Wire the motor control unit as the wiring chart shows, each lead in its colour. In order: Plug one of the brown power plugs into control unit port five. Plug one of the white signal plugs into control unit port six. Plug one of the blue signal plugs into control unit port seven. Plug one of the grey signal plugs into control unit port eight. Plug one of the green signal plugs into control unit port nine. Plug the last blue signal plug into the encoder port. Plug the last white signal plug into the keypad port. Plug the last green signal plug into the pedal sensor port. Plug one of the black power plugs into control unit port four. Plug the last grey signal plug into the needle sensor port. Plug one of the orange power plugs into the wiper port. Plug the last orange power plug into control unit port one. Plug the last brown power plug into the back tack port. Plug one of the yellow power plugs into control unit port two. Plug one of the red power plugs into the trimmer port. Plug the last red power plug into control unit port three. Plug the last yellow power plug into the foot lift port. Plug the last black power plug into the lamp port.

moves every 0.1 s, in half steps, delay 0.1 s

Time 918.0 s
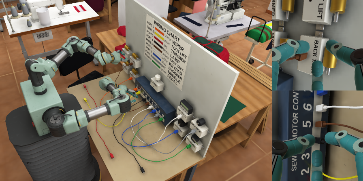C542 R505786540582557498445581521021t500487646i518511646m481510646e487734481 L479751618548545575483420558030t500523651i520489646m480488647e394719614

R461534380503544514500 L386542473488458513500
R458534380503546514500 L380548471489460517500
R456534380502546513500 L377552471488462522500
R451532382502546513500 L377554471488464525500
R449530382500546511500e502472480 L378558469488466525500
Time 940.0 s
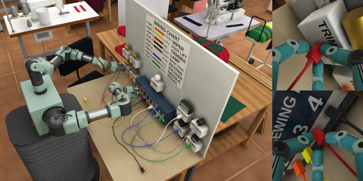C542 R512797566571560536448580470022t500485649i518511647m482510647e488740480 L480802647572557539549418528023t500513646i520489646m480489647e369749627

R445488533502494513500
R467522524 Lt500501501
R483532512500498506500 L500498497t500500501
R496526502
hold
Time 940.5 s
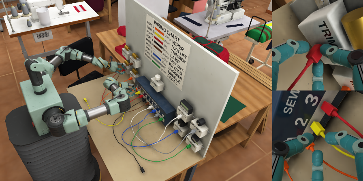C542 R502795572566564539443576469022t500484650i518511647m482510647e486739484 L480801648572557539549418528023t500512647i520489646m480489647e369749627

hold
R497498497
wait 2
Rt500501498i490494500m510494500
hold
Rt500502498
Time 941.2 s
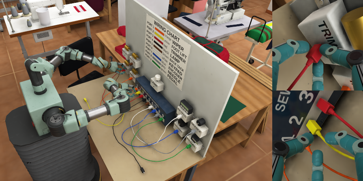C542 R502797572565564539443576469021t500485649i517510647m483510647e486739484 L480801647572557539549418528023t500512647i520489646m480489647e369749627

Rm504498499
Rt500501499
hold
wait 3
R509504502500502500500
R516510506
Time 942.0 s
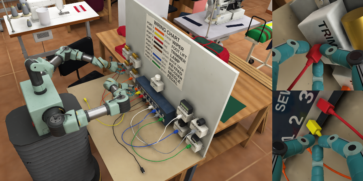C542 R502797572565564539443576469006t500487647i508505647m491505646e486739484 L480801647572557539549418528023t500512647i520489646m480489647e369749627

R523514510
R523512510
R520508511
R516502506
R513500504
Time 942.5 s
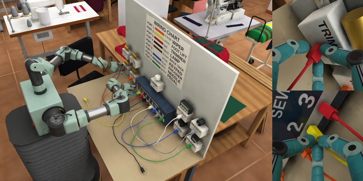C542 R507799574566565539443576470006t500487647i508505647m491505646e485742485 L480801647572557539549418528023t500512647i520489646m480489647e369749627

R511498500
R511500500
R513500498
R516500501i500499500m502498500
R516500501i500497499
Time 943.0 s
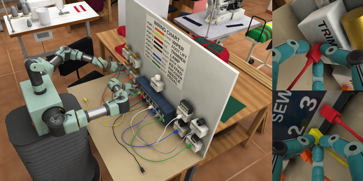C542 R508800575565565539443576469008t500487647i509507647m490507647e485742486 L480801647572557539549418528023t500513647i520489646m480489647e369749627

R516498501i500495499m504495499
Ri500493498m504492498
R516500501i498491498m504490497
R514500499
R508498497
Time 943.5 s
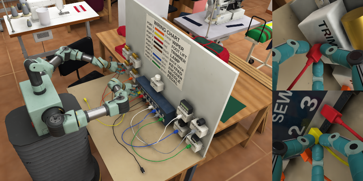C542 R508800575565565539442576469007t500487647i511504647m492505647e485742486 L480801647572557539549418528023t500513647i520489646m480489647e370749627

R500496494
R494492492
R488486489
R481480485i497506500m500505500
R475480483i498509500m499509500
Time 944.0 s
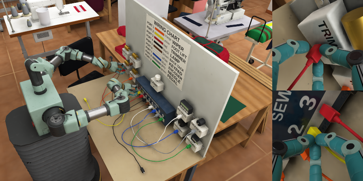C542 R507799574566565539443576470004t500487647i509499646m493499646e485742485 L480801647572557539549418528022t500512647i520489646m480489647e369749627

R471482481i500506501m498506501
R475486483i501501500m499501500
R482490487i501498500
hold
Rm500499500
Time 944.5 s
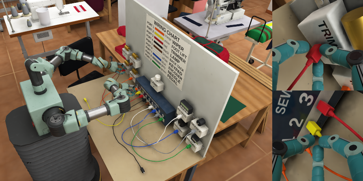C542 R503796571566564539443576470007t500487647i508505646m491506646e486740484 L480801647572557539549418528022t500512647i520489646m480489647e369749627

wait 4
R499498499
hold
hold
Ri511506500m489506500
hold
hold
hold
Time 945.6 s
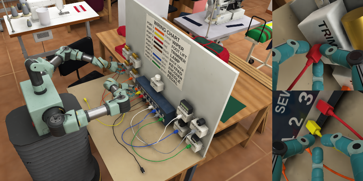C542 R502796571566565539443576470018t500487647i516509646m483510646e486739484 L480801647572557539549418528022t500512647i520489646m480489647e369749627

hold
hold
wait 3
R490478490
R486460479
R500446453
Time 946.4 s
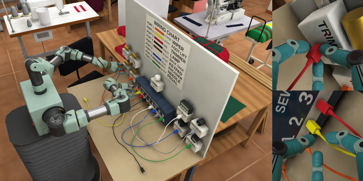C542 R502795571566565539443576470023t500487647i519511646m480511646e486739484 L480801647572557539549418528022t500512647i520489646m480489647e369749627

R524448427500500497500
R544462405
R554478395
R558496390499500499500
R557510397
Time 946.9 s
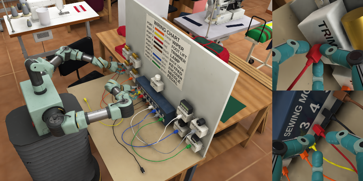C542 R508787555566564539444577470023t500487647i519511646m480511646e491733470 L480801647572557539549418528023t500512647i520489646m480489647e369749627

R549526420497500500500
R539538449497500500500
R527540476
R518536492
R508522500
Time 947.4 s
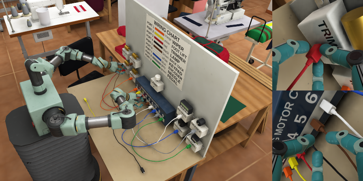C542 R517794542567564538444577468023t500487647i519511646m480511646e494737454 L480801647572557539549418528023t500512647i520489646m480489647e369749627

hold
hold
R499498499
hold
hold
Ri489494500m511494500
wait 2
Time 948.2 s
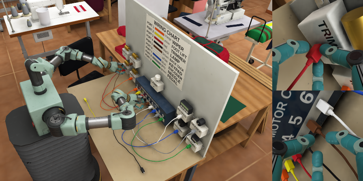C542 R518796542567564538444577468021t500487647i518510647m481511647e494739454 L480801647572557539549418528023t500512647i520489646m480489647e369749627

hold
hold
hold
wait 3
R511506502503500500500
R523514508504502501500
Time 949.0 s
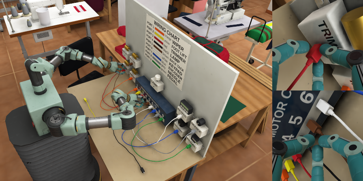C542 R518796542567564538444577468007t500487647i509505646m491505646e494739454 L480801647572557539549418528023t500512647i520489646m480489647e369749627

R530518512
R527516512
R520510511
R514504508
R512500505
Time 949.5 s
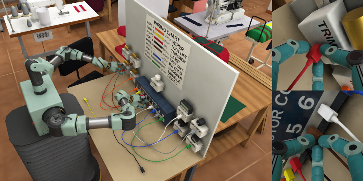C542 R524800545567564538443577470007t500487647i509505646m491505646e494742455 L480801647572557539549418528023t500512647i520489646m480489647e369749627

R507498504
R507498504
R510498504i499498500m501499500
R513498504m501497500
R514498502i497495499m502496500
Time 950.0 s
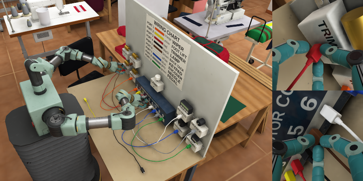C542 R525800546566564538443577470009t500487647i510507647m491507647e494742456 L480801647572557539549418528023t500513647i520489646m480489647e369749627

R514498502i496492498m502494499
R514498502501500499500i494490497m503492499
Ri493489495m503490498
R511500502
R506498500
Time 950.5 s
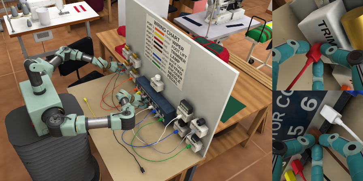C542 R525800546565565539443576469007t500487647i510504648m491504648e494742456 L480801647572557539549418528023t500513647i520489646m480489647e370749627

R500496497
R494490495
R488486492
R481480488i497505499m501506498
R474478484i498510499m501511498
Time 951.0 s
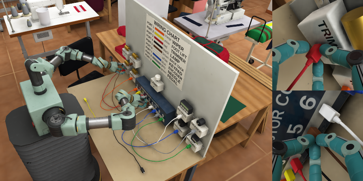C542 R524799546566564539443577470003t500487647i507499645m492499647e494742456 L480801647572557539549418528022t500512647i520489646m480489647e369749627

R471482481i501507501m500508499
R475484483i502501501m499501500
R484490488
R491494492m500497501
Ri500499500
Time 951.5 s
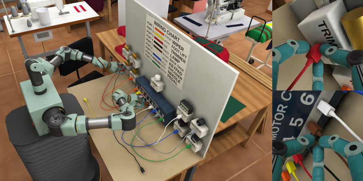C542 R519796543566564539444577470007t500487647i508506647m491506646e494740453 L480801647572557539549418528022t500512647i520489646m480489647e369749627

hold
hold
Ri511506500m489506500
hold
hold
hold
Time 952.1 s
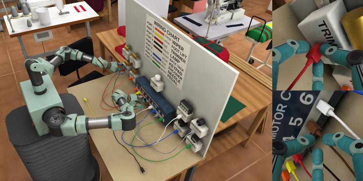C542 R519796543566564539444577470018t500487647i516510646m484510646e494740453 L480801647572557539549418528023t500512647i520489646m480489647e369749627

hold
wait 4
R490480490e499484501 L481482488
R482462478500504500500 L464464480500498500500
R478446450504514498500 L449430475500490500500e464464510
R480444422507526498500 L449400475499482499500
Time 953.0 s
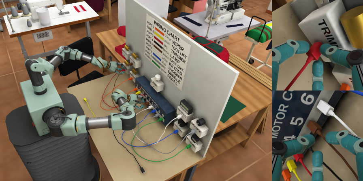C542 R517793541567564538443577471023t500487647i519511647m481511647e494736452 L477799646572557539549418529023t500513647i520489646m480489647e365747628

R486450400508536497500 L460374482497470497500
R493456390510540495500 L473366488497464497500
R496466390508542497500 L481370488496458499500
R497470391508542497500 L481384480496454499500
R497480391506544500500 L473408459496452502500
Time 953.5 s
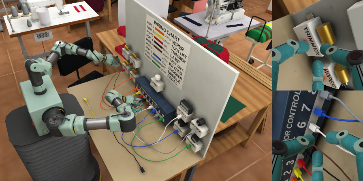C542 R515784520576560524440579491023t500487647i519511647m481511647e494729441 L470774643563557553540418541023t500513647i520489646m480489647e365734628

R497486391504544498500 L464432436496450502500e561436478
R497492391501544501500 L454460414496452504500e571434470
R494496391501544501500 L446480396496452504500e578432463
R494500391500544503500 L443500385496454504500e583426454
R496504393500544503500 L440514379496454504500
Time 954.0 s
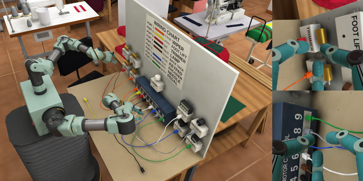C542 R515782500580560504440579510023t500487647i519511647m481511647e493724435 L462764631543559568526420554023t500513647i520489646m480489647e374723624

R496508393497544503500 L439526378496456504500
R494510394496544504500 L437532379496458507500
R494512394496544504500 L436538381496460507500
R496514395497544506500 L436542384496460507500
R495516397497542506500 L436546384496458504500
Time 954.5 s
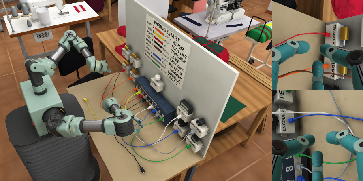C542 R514784477576562479444578527023t500487647i519511647m481511647e490719428 L449769607520562576511422562023t500513647i520489646m480489647e393705610

R495516397497542506500 L435548385496456504500
R493518401496542504500 L435554388496456504500
R493520404496544504500 L435558391496456504500e588502390
R492524408496544504500e493512466 L436566395499456504500e585524396
R492526414496542504500e494528462 L438574402500454503500
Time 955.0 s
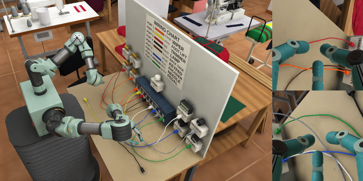C542 R513788455564564457451577542023t500487647i519511647m481511647e488717420 L435779583495564577494423564023t500513647i520489646m480489647e412695585

R490534425496542504500e499530477 L438582408500454503500
R488546440496542504500e507532495 L439586413501454501500
R486566462494538503500e518538528 L442588424501456501500
R487580482493532502500e524560539 L444586440501462501500
R494578489494520500500e519570523 L455578469500472500500
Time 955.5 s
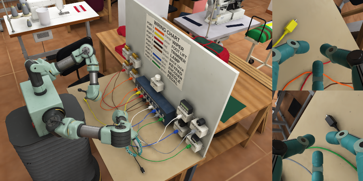C542 R511797439545564438464577553023t500487647i519511647m481511647e488722416 L422796564470563572476422558023t500513647i520489646m480489647e428706566

R501562487e510566501 L467564494
R504534487500504500500 L480538506
L489516506
hold
R497498500
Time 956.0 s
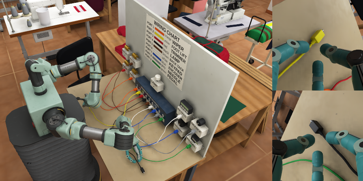C542 R511809436539563433468578554023t500487647i519511647m481511647e490733418 L416809560461563568469422554023t500513647i520489646m480489647e433717564

hold
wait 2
L497498500
R496496502 L497498503
L496500504
R496496504
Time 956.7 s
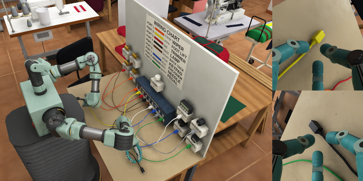C542 R511809436539563433468578554023t500487647i519511647m481511647e490733418 L416809560461563567469422554023t500513647i520489646m480489647e433717564

R497496503
L497498500
hold
R497496500
R503500494 L495502506500498500500
R509506484500502500500 L489508517500496500500
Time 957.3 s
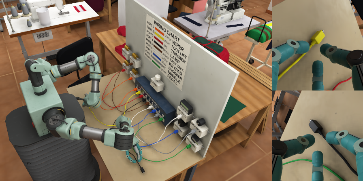C542 R511809437539563433468578554023t500487647i519511647m481511647e490733418 L416809561461563567469422554023t500513647i520489646m480489647e433718565

R519514471501506499500 L484518529500494500500
R524518462500506497500 L479524538500494500500
R524520459 L476524538
R520518464499502499500 L479520535
R513514471 L483514525
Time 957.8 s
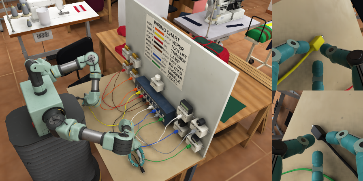C542 R515813431537563432470578555023t500487647i519511647m481511647e489736413 L413813566459563566467422553023t500513647i520489646m480489647e432721570

R508510480 L487510518
R504506487 L491506513
L493502507
hold
hold
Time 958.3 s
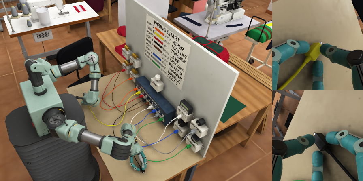C542 R518815426537563431471578555023t500487647i519511647m481511647e488739409 L411815570459563566467422553023t500513647i520489646m480489647e431723573

hold
Lt500501499i486508497m514507498
Li479512488m521512488
Li479512488m521512488
Li479510486m521510486
Li477505486m523505486
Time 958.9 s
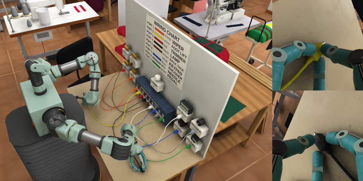C542 R518815426537563431471578555023t500487647i519511647m481511647e487739409 L410815570459563566467422553011t500514646i513498643m487497644e431723573

Lt500499500i476502485m525502485
Lt500497500i476501486
hold
Lt500496500
hold
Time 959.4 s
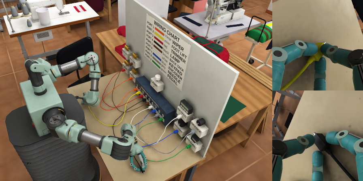C542 R518815426537563431471578555023t500487647i519511647m481511647e487739409 L411815570459563566467422553010t500513647i513498643m487497643e431723573

hold
hold
Ri492495500m508495500
Ri480488489m520488489
Ri479488488m521488488
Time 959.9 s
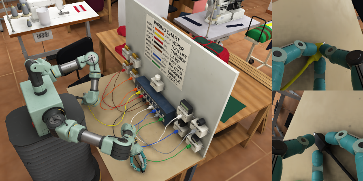C542 R518815426537563431471578555019t500486647i517510647m483510647e487739409 L411815570459563566467422553009t500512647i513497643m487497643e431723573

Ri480489487m521489487
Ri478494486m522494486
Ri476497486m524497486
Rt500502499m524498486
hold
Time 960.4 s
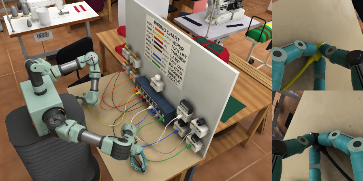C542 R518815426537563431471578555011t500486647i513502643m487502643e488739409 L411815570459563566467422553009t500512647i513497643m487497643e431723573

Rt500503499
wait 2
R495474509 L503478494
R491448516 L508454491499502499500
R492412517503494500500 L522428509496510499500e475436512
R496388513504486501500 L533416536493522502500e458426540
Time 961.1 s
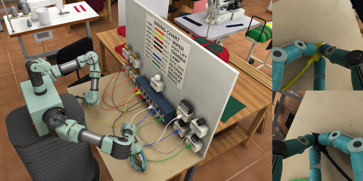C542 R517811428537563431470578555010t500487647i513502643m487502643e487735409 L412811569459563566467422554009t500512647i513497643m487497643e430717573

R503376514506476500500 L541414565490532502500e439430569
R508380527506468500500 L546418583490538502500
R509398552503462500500 L545426593489542500500
R506418579501458499500 L546430597489542500500
R504434602500454497500 L548434599490544502500
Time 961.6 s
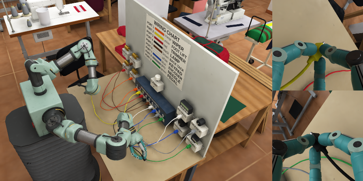C542 R519788434549565443459576551010t500487647i513502643m487502643e483724403 L421795583475568569482427566009t500512647i513497643m487497643e414704590

R500444615498454496500e522482553 L549436600492544500500
R499450619498454496500 L551438599493544499500
R498456623498454496500 L552438597494544497500e395528596
R496460625498454496500 L555442594497544497500
R498462626498456496500 L556444593500544494500
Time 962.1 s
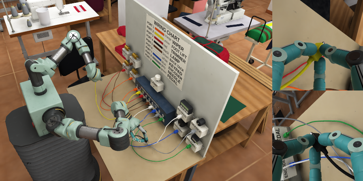C542 R520778459567563462447577535010t500487647i513502643m487502643e487720415 L433782604497573569505431573009t500512647i513497643m487497643e392705610

R497466628498456496500 L560450588503544494500
R498466626500456494500 L561456584505544491500
R498468626500454494500 L562462577510544490500
R499468625500454497500 L562466571512544487500
R499468625500454497500 L561470564512544487500
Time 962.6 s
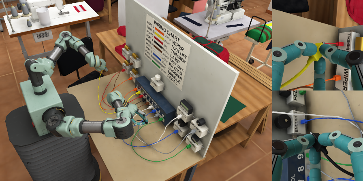C542 R521771483577561482441579517010t500487647i513502643m487502643e490720427 L446774620519571567522430568009t500512647i513497643m487497643e379714620

R501470626500456497500e515536560 L557472559511544488500
R501472626498456496500 L554476553510544490500
R502476627498454496500 L550478549510544490500
R504478626500454497500 L546482542507544490500
R506482626500452497500 L540482537505546491500
